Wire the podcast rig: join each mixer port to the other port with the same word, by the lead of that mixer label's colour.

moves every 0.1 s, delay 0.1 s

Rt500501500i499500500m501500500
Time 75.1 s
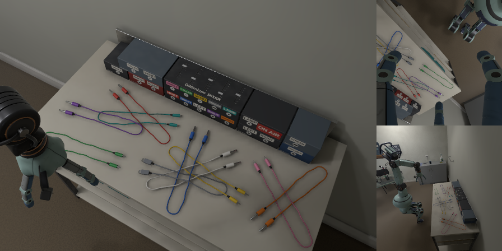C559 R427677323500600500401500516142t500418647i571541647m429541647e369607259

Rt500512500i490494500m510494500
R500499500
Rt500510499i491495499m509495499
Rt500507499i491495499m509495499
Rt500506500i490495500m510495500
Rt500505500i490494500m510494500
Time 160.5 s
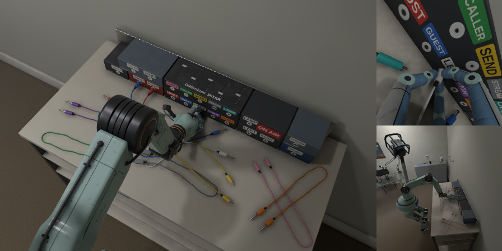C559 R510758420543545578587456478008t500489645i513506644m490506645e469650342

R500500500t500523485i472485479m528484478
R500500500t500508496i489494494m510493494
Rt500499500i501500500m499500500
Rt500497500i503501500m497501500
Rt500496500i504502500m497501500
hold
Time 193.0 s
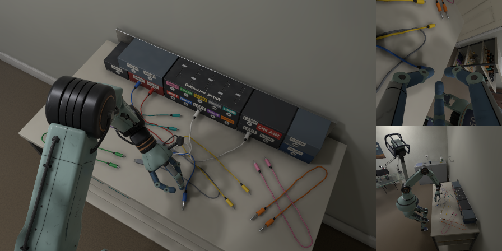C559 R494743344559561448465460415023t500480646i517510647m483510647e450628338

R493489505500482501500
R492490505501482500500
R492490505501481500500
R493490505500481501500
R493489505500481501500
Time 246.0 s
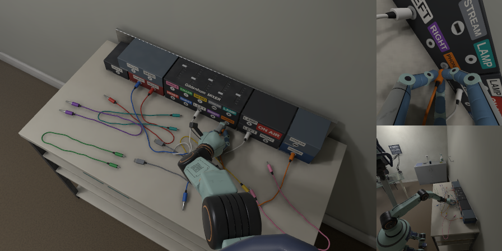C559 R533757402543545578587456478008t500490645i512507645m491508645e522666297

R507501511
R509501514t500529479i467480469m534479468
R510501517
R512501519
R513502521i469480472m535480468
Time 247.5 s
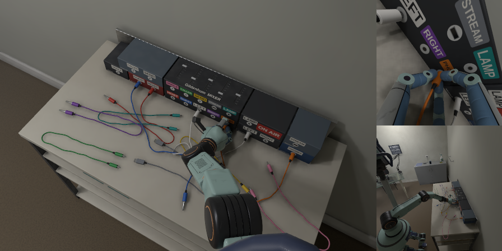C559 R535757408543545578587456478010t500487646i508506643m485507646e523669298

hold
Rt500499500i500500499
Ri498499500
R500500499499500500500
R498500496497500501500
R496500492496500503500t500497501i502501502m500501501
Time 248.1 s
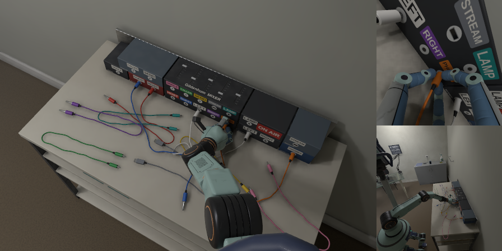C559 R536757408543546578587456478015t500484646i510507642m483508645e523669297

R495501490495500503500t500496501i505502503
R496501491496500502500i506502503m500502501
R497501494497500502500t500498500i505502502
Rt500499500
Rt500499500i502501501m499500500
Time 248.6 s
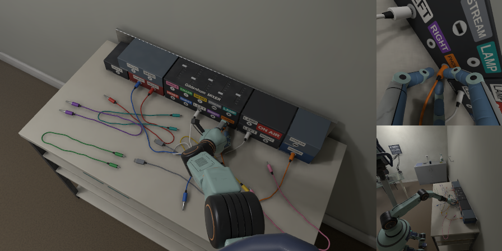C559 R533757403541553575589458481021t500481646i515509646m483510646e523664297

Rt500504500i497498501m504498500
hold
Rt500505500i496497500m504498500
Rt500505500i495497500m504498500
Rt500504500i499500499m504498500
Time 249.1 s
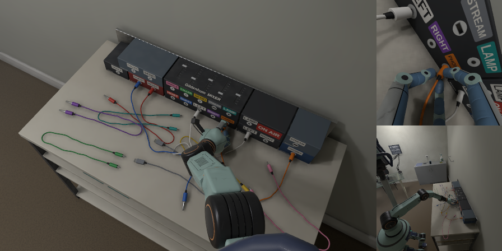C559 R533757403540553575589458481016t500484646i514508647m486508646e523664297

Rt500505500i500500499m504498500
Rt500505500m504497500
Rt500505500m500499500
Rt500505497i492495496m507495495
R501500501m508495495
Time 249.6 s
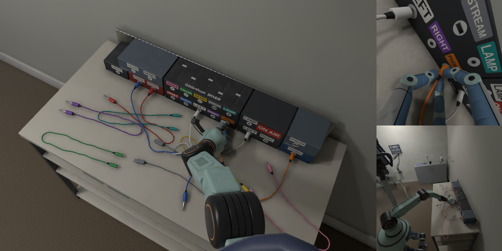C559 R533757403540553575589458482009t500490647i513508646m489507647e523664297

Rt500506497i491495497m510494495
Rt500507497i490495496m510494495
Rt500508496i489494495m511494494
Rt500509495i488494494m512493493
Rt500510495i487493493m513492492
Rt500510494m514492491
Rt500511494i485492492m515491491
Rt500512493i484492491m516491490
Rt500513493i483491490m517490489
Ri483490489m518490488
R501501502t500514492i482490488m519489487
R502501503t500515492i481489488m520489487
R504501506t500516491i480489487m521488486
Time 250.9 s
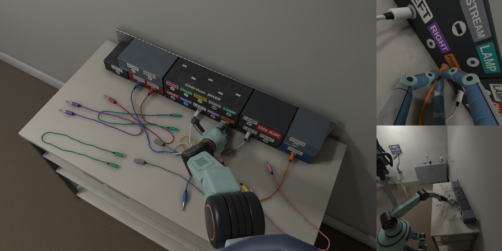C559 R533757403540553575589458481005t500491646i511506646m490505646e523664297

R505502508t500517490i479488486m522488485
R506502510i478488485m523487484
R507502511t500515492i482489489m520489487
R507502511t500510495i487492493m516492491
R507502511t500506497i493495496m511496495
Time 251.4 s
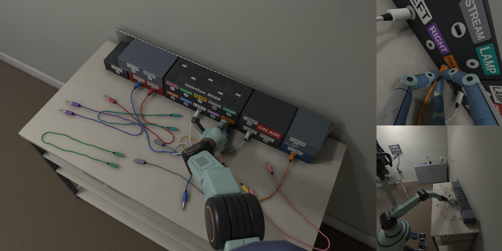C559 R534757404540553575589458482005t500491646i510506645m489504646e523665297

Rt500505498i494496498m509497496
hold
hold
R504501506
R501500501
R500500500
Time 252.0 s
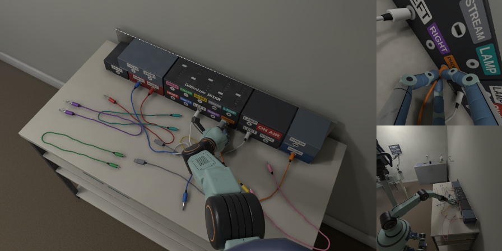C559 R534757404540553574589458482006t500490646i510506646m489505646e524665297

R500500500
Rt500501498i497498497m505498497
Rt500494499i503502499m498502499
R500500500t500490500i507504500m493504500
Rt500490501i507504501m493505500
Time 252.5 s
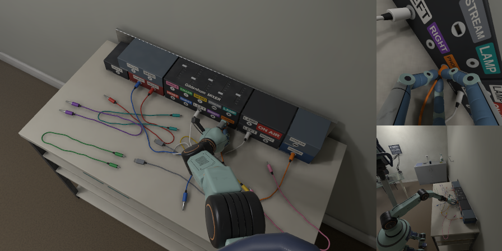C559 R534757404540553574589458481010t500487645i512507645m488506646e523664297

Rt500494501i505503501
hold
hold
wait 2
R499496498
R497491495
